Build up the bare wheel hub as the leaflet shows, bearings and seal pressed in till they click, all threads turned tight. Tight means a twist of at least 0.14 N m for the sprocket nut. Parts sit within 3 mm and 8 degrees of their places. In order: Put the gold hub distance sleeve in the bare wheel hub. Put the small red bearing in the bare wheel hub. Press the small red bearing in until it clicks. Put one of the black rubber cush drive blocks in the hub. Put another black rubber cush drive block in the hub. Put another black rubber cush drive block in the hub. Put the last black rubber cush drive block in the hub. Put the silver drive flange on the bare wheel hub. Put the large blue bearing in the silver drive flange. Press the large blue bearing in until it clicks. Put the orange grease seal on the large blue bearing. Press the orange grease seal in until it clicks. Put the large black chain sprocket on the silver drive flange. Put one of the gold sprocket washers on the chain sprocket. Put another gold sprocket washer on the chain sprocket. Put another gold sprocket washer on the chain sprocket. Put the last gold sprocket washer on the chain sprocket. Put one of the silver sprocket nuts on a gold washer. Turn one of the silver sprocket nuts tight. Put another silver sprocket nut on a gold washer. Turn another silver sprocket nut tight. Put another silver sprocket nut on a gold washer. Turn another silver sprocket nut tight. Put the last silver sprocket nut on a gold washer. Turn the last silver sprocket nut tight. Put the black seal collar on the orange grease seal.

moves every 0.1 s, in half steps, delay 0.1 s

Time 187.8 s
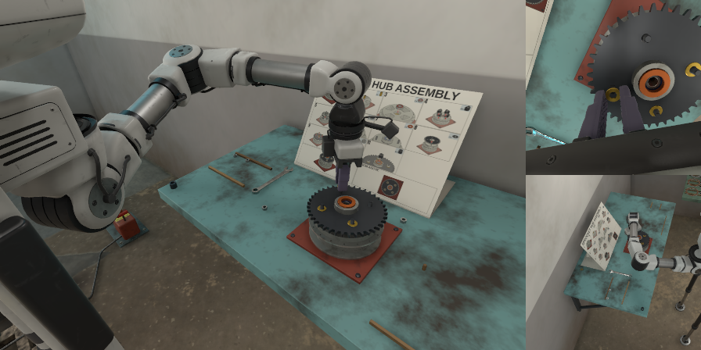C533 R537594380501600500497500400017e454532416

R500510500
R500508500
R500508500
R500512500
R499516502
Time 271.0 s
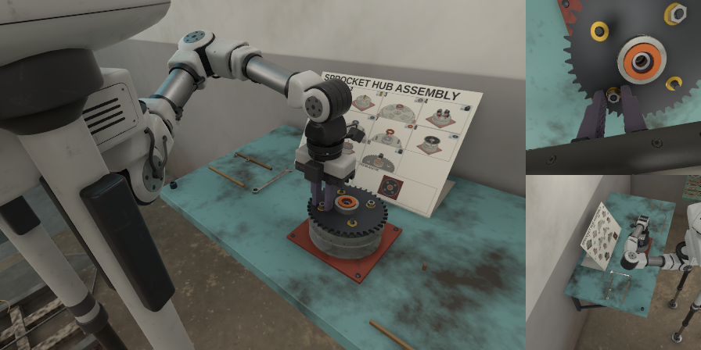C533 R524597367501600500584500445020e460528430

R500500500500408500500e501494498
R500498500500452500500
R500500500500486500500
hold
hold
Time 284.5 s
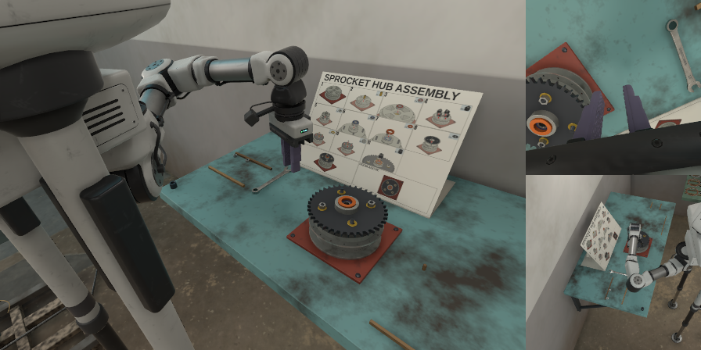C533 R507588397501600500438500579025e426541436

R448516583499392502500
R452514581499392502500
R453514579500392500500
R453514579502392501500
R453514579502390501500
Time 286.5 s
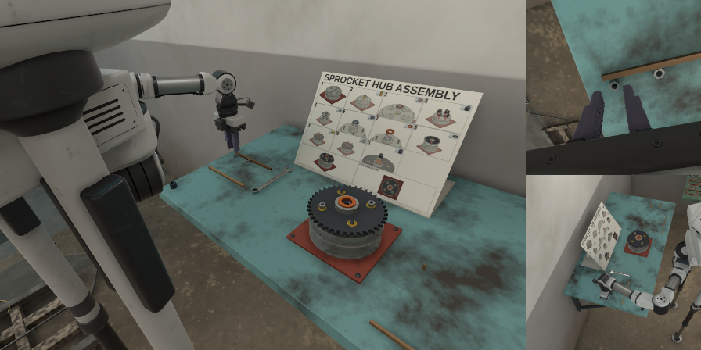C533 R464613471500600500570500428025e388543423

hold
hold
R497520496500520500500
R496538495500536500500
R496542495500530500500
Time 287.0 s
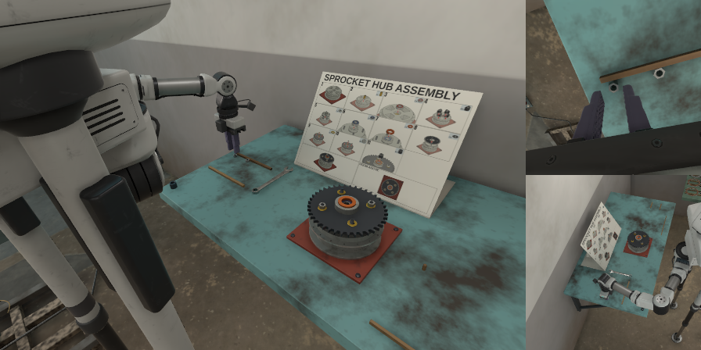C533 R464616470500600500561500420025e387545423

R499530497
R500516500
R500506500
hold
hold
R500504500500500500475
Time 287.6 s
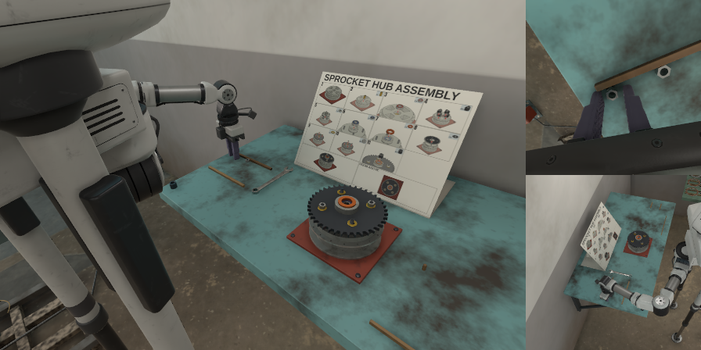C533 R463620470500600500556500417025e387547423

hold
hold
hold
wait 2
R501492498
R504470497500496500500
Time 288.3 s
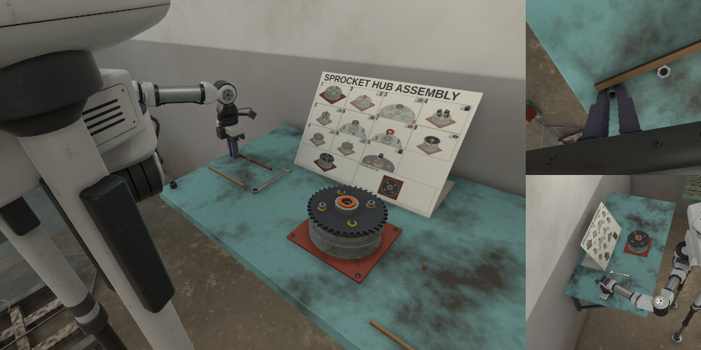C533 R463620470500600500556500417012e387546423

R515446485500492500500
R532428461500486500500
R552432437500480500500
R564444423499476502500
R569458414499474502500
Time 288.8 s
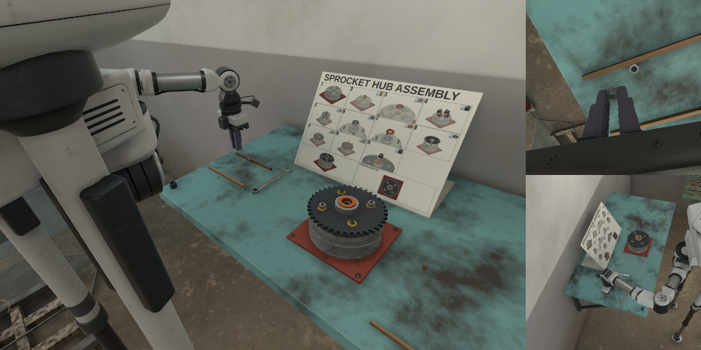C533 R471606461500600501565500424012e390537423

R572468412500472500500
R573472410498470499500
R575474411498470499500e550476518
R573476410498468499500e556478519
R573476410500468500500e565476519
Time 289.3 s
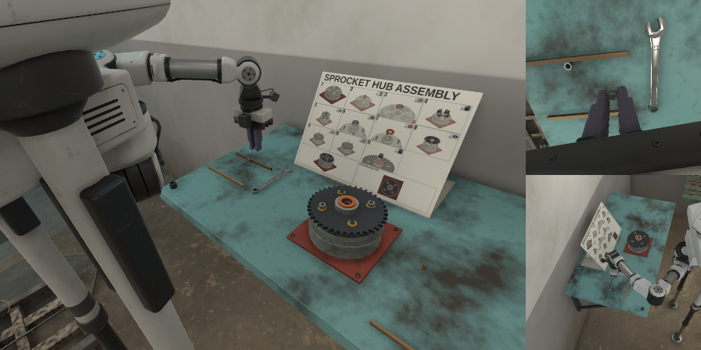C533 R491598436500600500584500445012e402529427

R575474411500466500500e568496525
R575476411500466500500e575500525
R575476411500466500500e583490519
R573476410500468500500e589500521
R573474410501468498500e592500515
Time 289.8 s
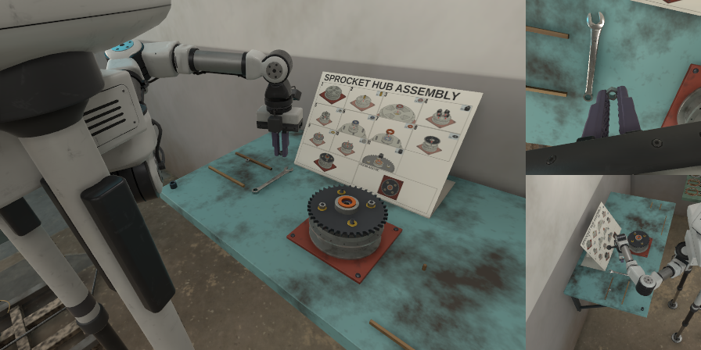C533 R508592415500600500595501469012e422527432

R575476411498470499500e598494507
R575478411500470500500e606502505
R575482411500472500500e610504498
R575494411501474498500e609494488
R572508412500476500500
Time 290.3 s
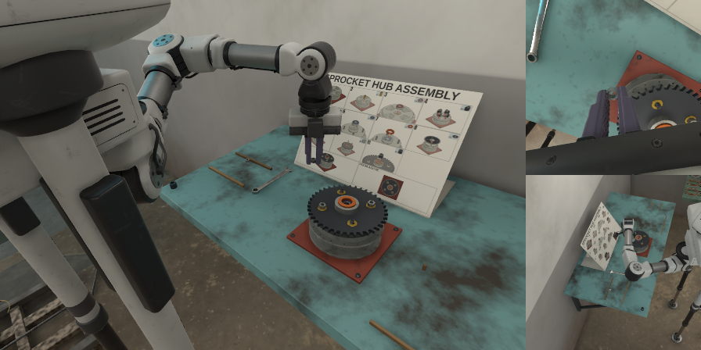C533 R527586392500600500600500494012e449526432

R559526427498480499500
R535544455498486499500
R517544482
R503524495501498498500
hold
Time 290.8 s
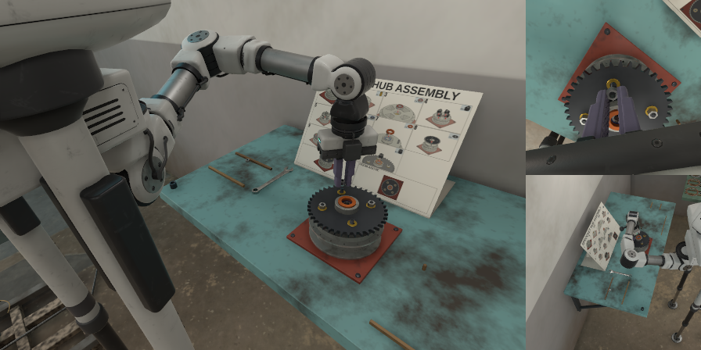C533 R538594379500600500600500507012e463527429

hold
hold
R500504500
R501508498
R501510498
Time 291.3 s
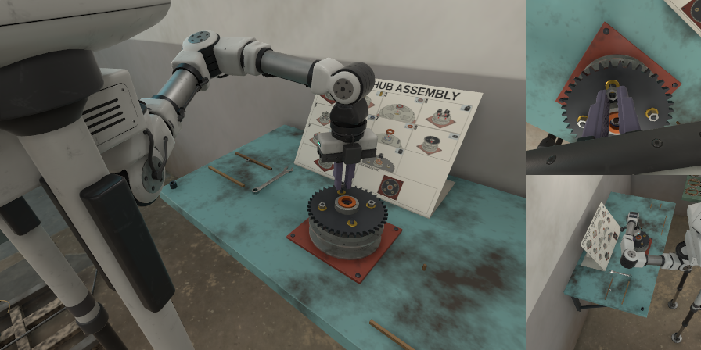C533 R537595379500600500600500507012e463527429

R500510500
R500508500
R500508500
R500508500
R500506500
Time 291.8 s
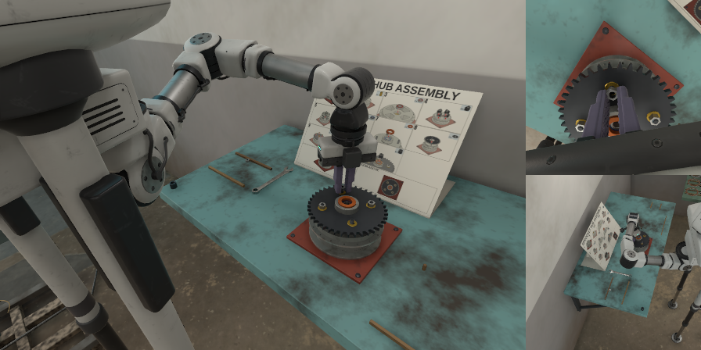C533 R538597379500600500600500507012e463528429

hold
hold
R498504499497544501500
R497502501499588502500
R497502501500612500500
R496502503500614500500e499536511
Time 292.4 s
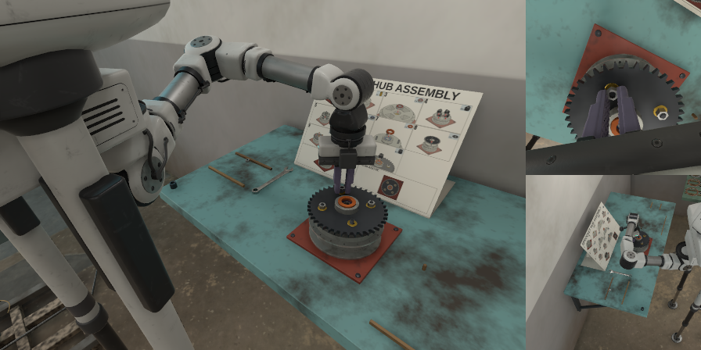C533 R537597379500600500595500470012e463532430

R498502504499616502500
R498500504499616502500
R500500504499616502500
R500500504498614499500
R502500505498614499500
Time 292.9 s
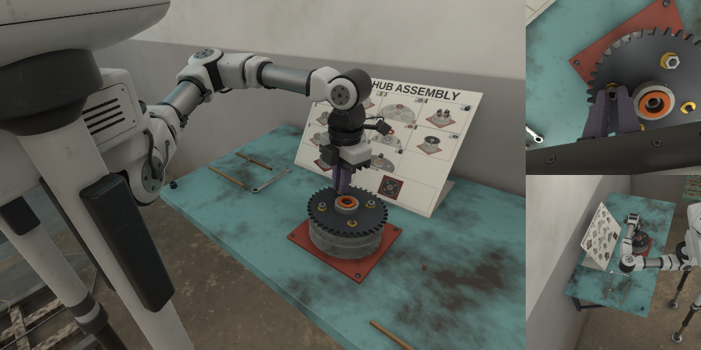C533 R536597380500600500525500403012e463539432

R502500505500614500500
R504500505500614500500e505530503
R504500505500614500500
R505500503500614500500
R505500503500614500500
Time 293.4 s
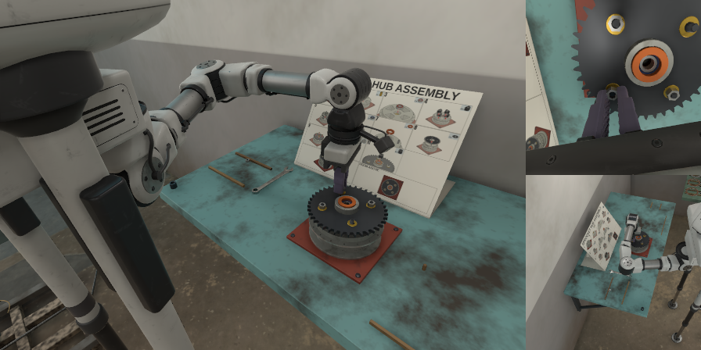C533 R537597381500600500432500426012e463545433

R505500503500614500500
R506500501500614500500
R506500501500614500500
R507500499500614500500
R505500498499614502500e510520499
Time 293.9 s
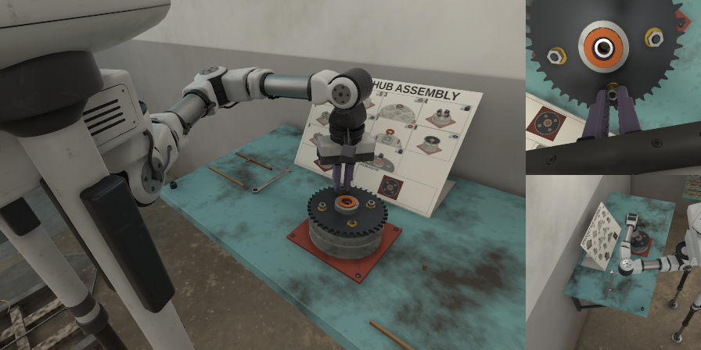C533 R538597381501600500401500517012e464549433

R505500498499614502500
R506500497500614500500
R505500496500616500500
R505500496500616500500
R503500495500614500500
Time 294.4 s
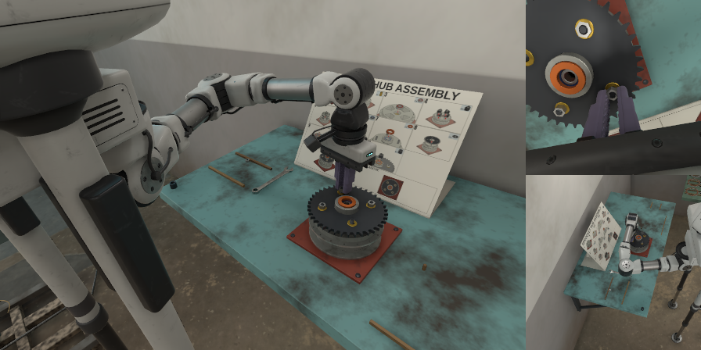C533 R538597381500600500461500592012e466553433

R503500495500614500500e508518498
R502500496500606500500
R502500496500570500500
hold
R503500499500506500500
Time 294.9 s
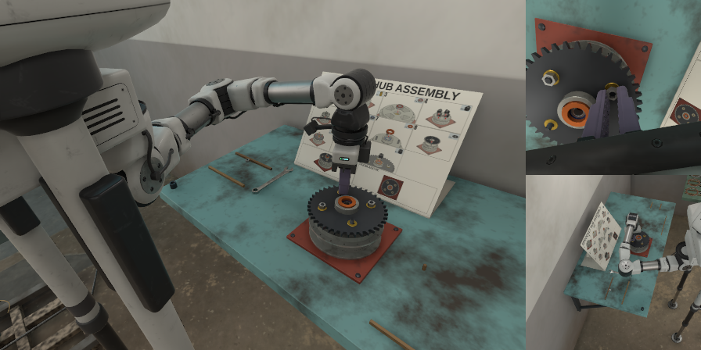C533 R538597380500600500540500592012e467555433

hold
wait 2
R503500499500498500510
R503500499500498500508
hold
hold
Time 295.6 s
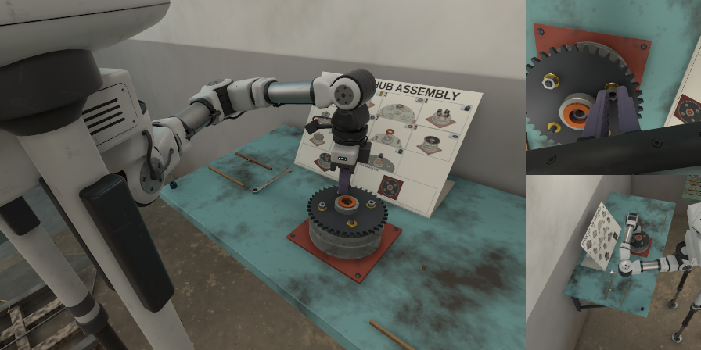C533 R538597380500600500540500591018e467555433

hold
hold
R499500502500476500500e495482502
R499500502500434500500e490456501
R498500504500400500500
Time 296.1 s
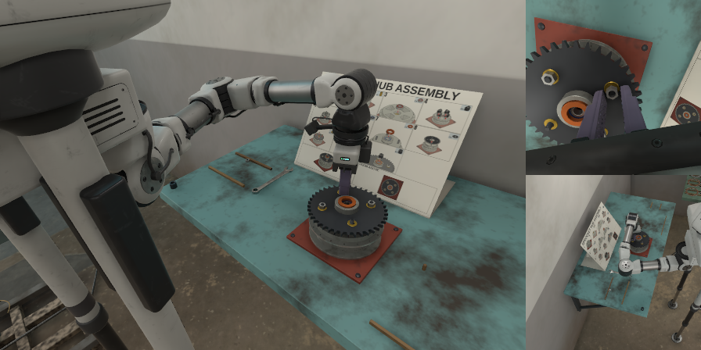C533 R539597380500600500522500598020e466551433

R498500504500386500500
R500500504500384500500
R498500504500384500500
R496498503500384500500
R496500503500386500500
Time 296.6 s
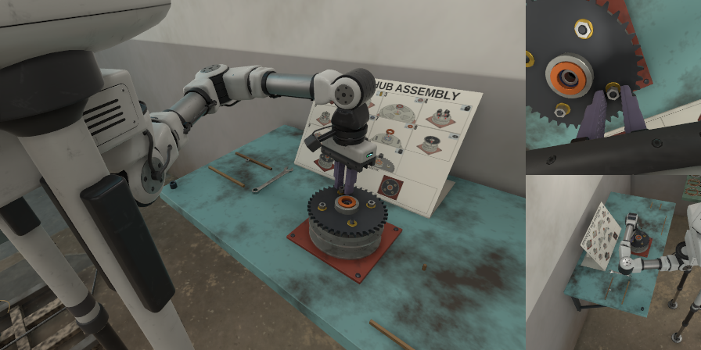C533 R538597381500600500429500571020e464545433

R496500503500386500500
R497500501500384500500
R498498499501384498500
R498498499501386498500
R496500498500386500500
